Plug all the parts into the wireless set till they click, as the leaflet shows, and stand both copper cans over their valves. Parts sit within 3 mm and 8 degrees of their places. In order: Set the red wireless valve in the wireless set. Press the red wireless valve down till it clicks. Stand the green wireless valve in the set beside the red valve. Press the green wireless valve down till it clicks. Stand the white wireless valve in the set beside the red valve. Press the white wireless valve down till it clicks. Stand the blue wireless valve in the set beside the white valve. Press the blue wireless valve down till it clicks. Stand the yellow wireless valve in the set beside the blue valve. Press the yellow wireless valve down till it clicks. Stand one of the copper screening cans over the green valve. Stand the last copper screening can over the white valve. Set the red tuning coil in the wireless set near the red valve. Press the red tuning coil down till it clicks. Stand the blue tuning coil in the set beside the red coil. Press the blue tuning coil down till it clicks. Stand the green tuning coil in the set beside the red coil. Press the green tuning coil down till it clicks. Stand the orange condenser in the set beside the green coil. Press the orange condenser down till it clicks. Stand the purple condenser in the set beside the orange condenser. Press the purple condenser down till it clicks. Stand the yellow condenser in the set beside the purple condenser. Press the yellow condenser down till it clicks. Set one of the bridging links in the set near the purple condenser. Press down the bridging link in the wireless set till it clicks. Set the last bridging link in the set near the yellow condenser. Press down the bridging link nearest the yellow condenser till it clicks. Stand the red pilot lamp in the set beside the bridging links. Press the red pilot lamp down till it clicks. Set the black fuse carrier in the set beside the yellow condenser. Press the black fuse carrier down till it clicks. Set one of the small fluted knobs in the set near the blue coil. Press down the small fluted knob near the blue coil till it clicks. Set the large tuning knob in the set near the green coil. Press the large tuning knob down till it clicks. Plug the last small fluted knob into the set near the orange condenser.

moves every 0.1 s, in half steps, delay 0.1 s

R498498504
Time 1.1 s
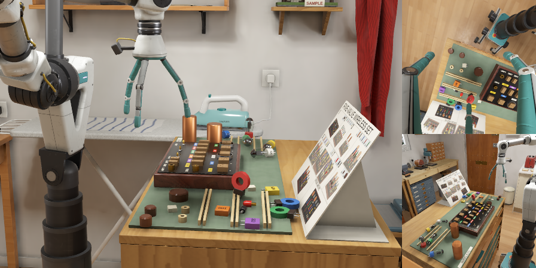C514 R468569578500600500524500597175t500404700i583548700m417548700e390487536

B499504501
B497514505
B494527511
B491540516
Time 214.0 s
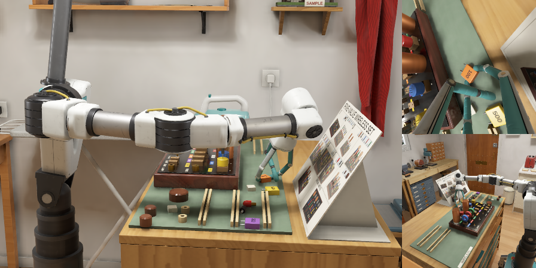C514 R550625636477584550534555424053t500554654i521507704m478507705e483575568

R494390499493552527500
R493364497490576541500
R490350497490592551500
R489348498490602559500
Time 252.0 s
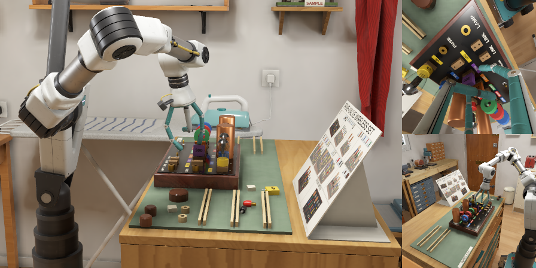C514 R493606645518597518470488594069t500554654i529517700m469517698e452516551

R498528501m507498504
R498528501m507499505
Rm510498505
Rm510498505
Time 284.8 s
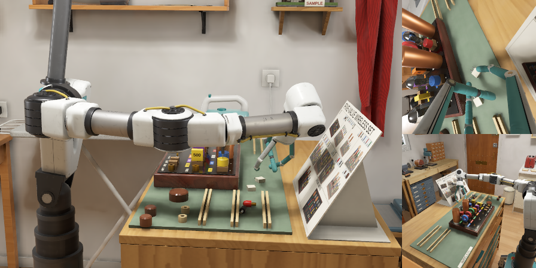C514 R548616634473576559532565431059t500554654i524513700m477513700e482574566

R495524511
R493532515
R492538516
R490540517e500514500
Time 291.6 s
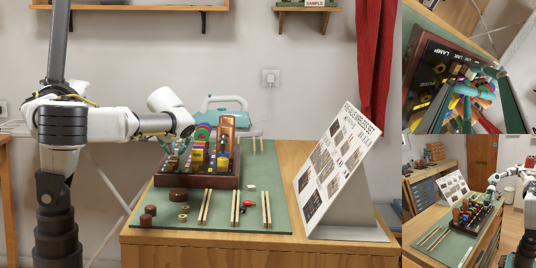C514 R481611644505565576507424564044t500554654i516502702m485503702e429560514

R497506502
R498508501
R500508503
R500498503
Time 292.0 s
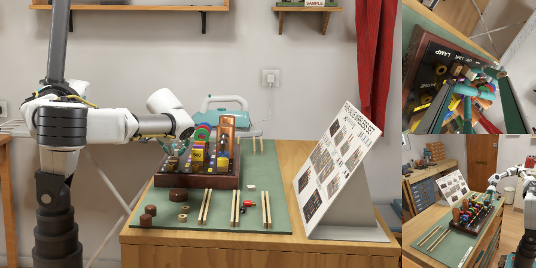C514 R481612644506564576507424564044t500554654i516504702m485504702e429560514

R498496504
hold
hold
hold
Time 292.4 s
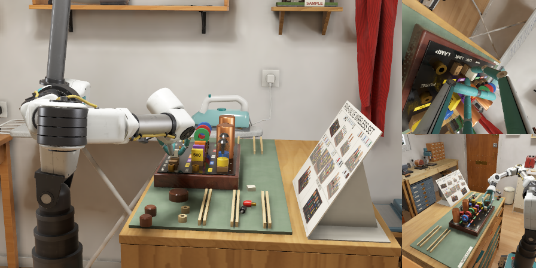C514 R481612644505565576507424564044t500554654i516504703m485504703e429560514

hold
Ri510506500m490506500
Ri517510500m483510500
Ri518510499m482510499
Ri510507499m490507499
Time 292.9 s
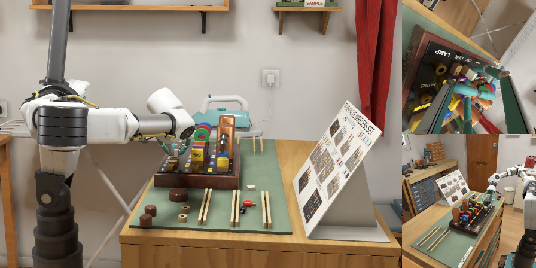C514 R481612644505565576507424564054t500554654i522508702m478508702e429560514

Ri497501498m503501498
Ri492499498m508499498
Ri492499499m508499499
hold
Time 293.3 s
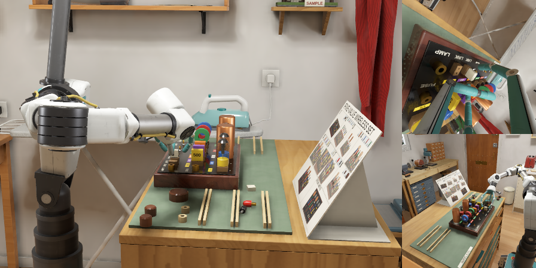C514 R481612644505565576507424564064t500554654i528514701m472514700e429560514

hold
Ri499500499m501500499
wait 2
R497488500496500498500
R498476497491498494500
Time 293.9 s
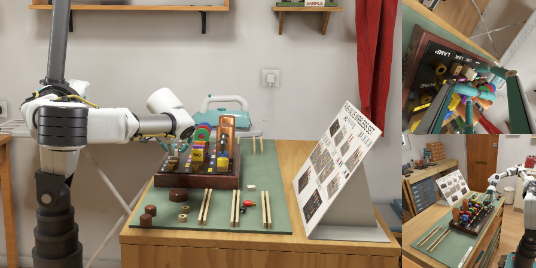C514 R481612644505565576507424564058t500554654i523513699m477513699e429560514

R498466497479494488500
R496462498464490481500
R491460501450484475500
R486458508437480471500
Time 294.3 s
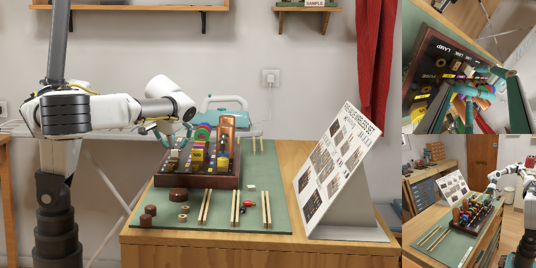C514 R480607642508573568499432573058t500554654i523513699m477513699e430555516

R479462512433476472500
R476468518430476474500e555352603
R477482519435476478500
R478494518444478484500
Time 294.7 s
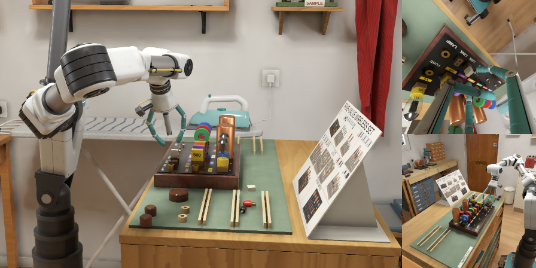C514 R478603642513591539480464591058t500554654i523513699m477513699e440534528

R485508513460484489500
R493518507475490493500
R497520502
R496518501494498499500
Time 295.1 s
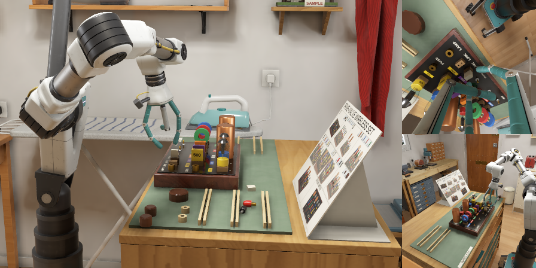C514 R476605643516597519471487595058t500554654i523513699m477513699e446519543

R497514502
R497514502
R500514503
R498516501
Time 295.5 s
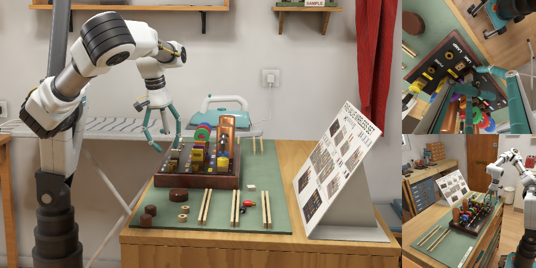C514 R476608642516597518470488595058t500554654i523513699m477513699e448519545

R498516501
R497516502m499500501
R497520502m500499502
R498524501m500499504
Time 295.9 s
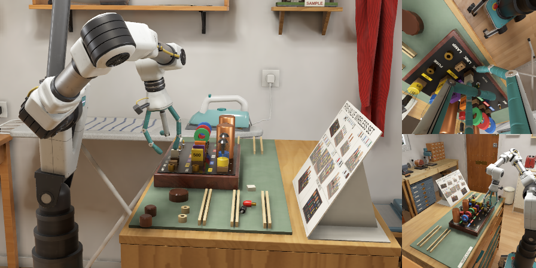C514 R476609643517597518470487595059t500554654i523513699m476514698e448519545

R498528501m501499505
R498530501m504498505
R498530501m505497505
Rm506498505
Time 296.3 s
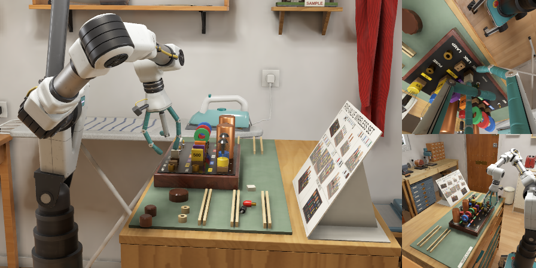C514 R476609643519596520470486594058t500554654i523513699m477513698e448520544

hold
Rm505500505
Rm504501505
Rm502503505
R497522500m501504504
R497504500m499505504
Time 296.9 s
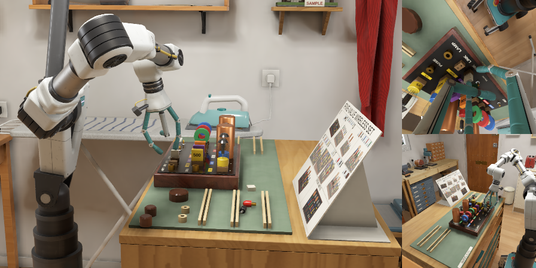C514 R476609643520596521470486594057t500554654i523513699m478512699e448520544

R498474501492492506500m498506504
R498436501492478503500m497506503e485494489
R500402503496460498500m497504500e475498479
R497382500498446494500m500497497e471504469
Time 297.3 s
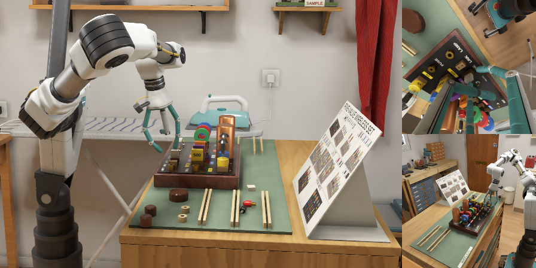C514 R476606642517597519466488593060t500554654i523513699m476518703e447520544

R509394491501436492500m501495497e479522464
R533416481503434490500e489538461
R563440467503426488500m501498499e501556457
R589460453504412482500e509574454
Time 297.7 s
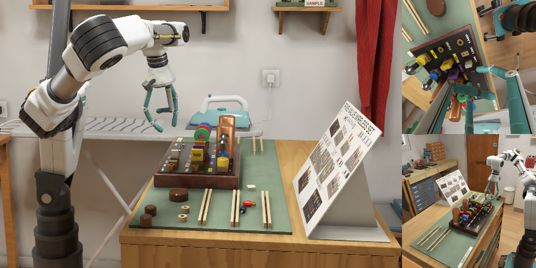C514 R478589642514596524438490578059t500554654i523513699m476514700e444521539

R607474443505398476500e516584457
R618484437509390471500e518590460
R621492435510386466500e522588469
R619496436512386462500e525580480
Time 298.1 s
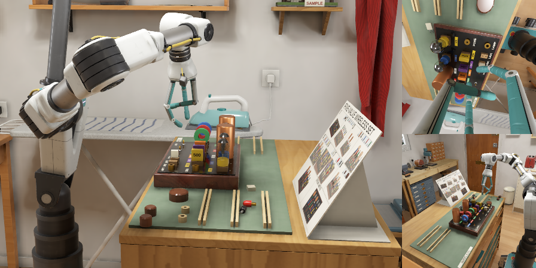C514 R494583634509594534407496536058t500554654i523513699m477513699e446533533

R619500436514386458500e528576487
R619506439514386455500
R619514436517388451500
R620522438519390447500
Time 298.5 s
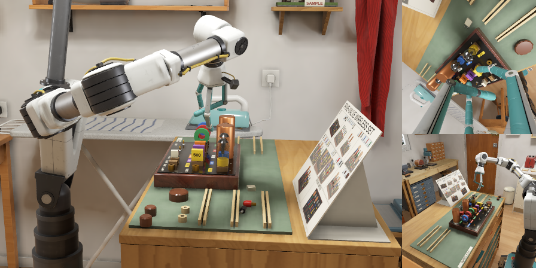C514 R513583623504589545405517474058t500554654i523513699m477513699e451545531

R613534441519396447500
R602548446519404447500e541558522
R578568458518414450500e532560517
R552588473518422453500
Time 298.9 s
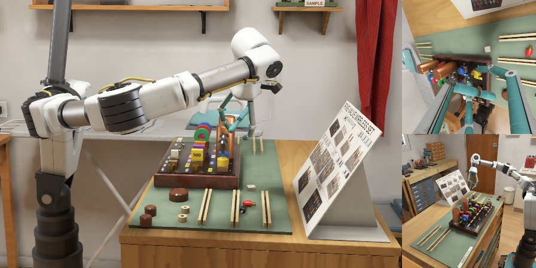C514 R531587614498584555442544431058t500554654i523513699m477513699e459556534

R526608488519428454500
R512620499517434456500
R503614508515448462500
R496592515510464473500
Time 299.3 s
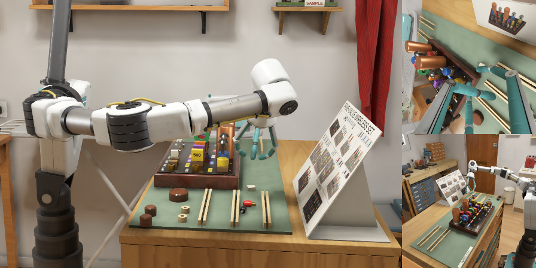C514 R538603611494579562488561421058t500554654i523513699m477513699e461567535

R494562516507480485500
R497532512
hold
hold
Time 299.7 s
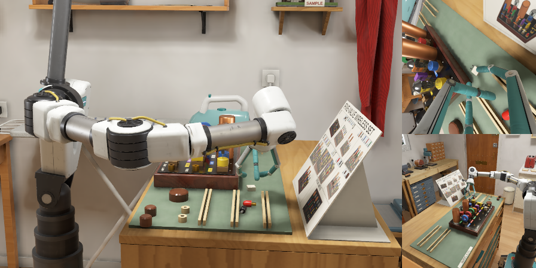C514 R538616613493576564507565424058t500554654i523513699m477513699e461575534

hold
hold
R499504506
R500512510
R501524514499498498500
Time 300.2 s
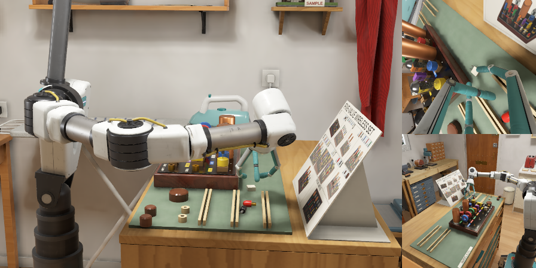C514 R538616613493576564508565424058t500554654i523513699m477513699e461576534

R501532519
R500538520
R498540518
R496536515
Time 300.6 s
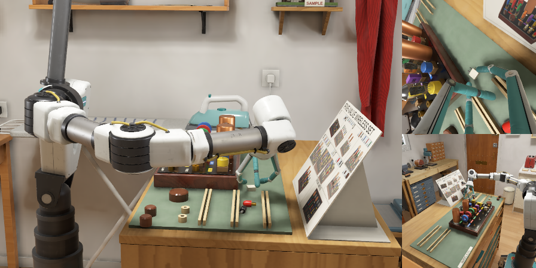C514 R538622616493576564509565424058t500554654i523513699m477513699e462578535

R497528512
R497516510
hold
hold
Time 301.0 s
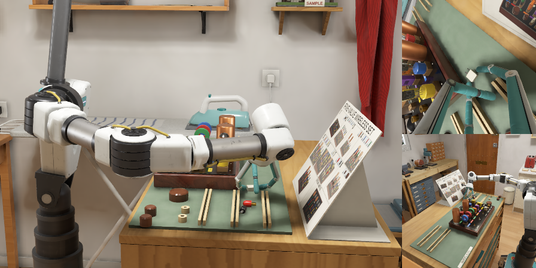C514 R538627617493576564509564424058t500554654i523513699m477513699e462580535

hold
hold
Ri482490499m518489499
hold
Ri483490498m517490498
